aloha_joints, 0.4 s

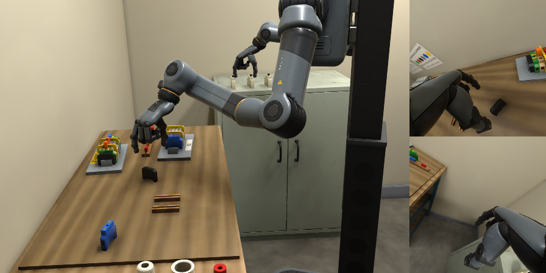R joints -28 48 21 124 51 -63 5, 418 -481 172, 0 -1 -100, 100 0 0, 47, tips 16 3 123, 27 89 125, 6 44 75, -13 40 67. L joints -3 35 -20 118 -6 -98 85, 470 350 124, 1 0 -100, -49 -87 -1, 48, tips 17 -2 124, 27 -90 125, 6 -44 75, -13 -40 67. Torso joints 806. Base. Camera -106 1371 546, 35 -88 -33, -93 -35 -5
[-0.054, 0.612, -0.343, 2.065, -0.100, -1.716, 1.490, 0.50, 0.017, -0.002, 0.124, 0.027, -0.090, 0.125, 0.006, -0.044, 0.075, -0.013, -0.040, 0.067, -0.496, 0.835, 0.369, 2.165, 0.885, -1.097, 0.086, 0.49, 0.016, 0.003, 0.123, 0.027, 0.089, 0.125, 0.006, 0.044, 0.075, -0.013, 0.040, 0.067, 0.806, 0.000, 0.000, 0.000]

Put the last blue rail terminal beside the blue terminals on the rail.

[-0.108, 0.639, -0.139, 1.978, -0.043, -1.708, 1.516, 0.50, 0.016, -0.003, 0.124, 0.028, -0.090, 0.125, 0.006, -0.044, 0.075, -0.013, -0.041, 0.066, -0.496, 0.836, 0.369, 2.166, 0.885, -1.098, 0.087, 0.49, 0.016, 0.003, 0.123, 0.027, 0.089, 0.125, 0.006, 0.044, 0.075, -0.013, 0.040, 0.067, 0.805, 0.000, 0.000, 0.000]
